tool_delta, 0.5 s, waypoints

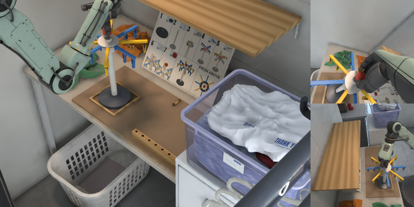R -222 1062 1583, 0 100 0, -23 0 97, 27, tips 19 33 148, 30 79 150, 7 80 150, -13 52 68. Camera 1437, -2 68 73, 100 3 0

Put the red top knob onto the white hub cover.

R500497514499499500485t501518495i499491498m500491497r500500500
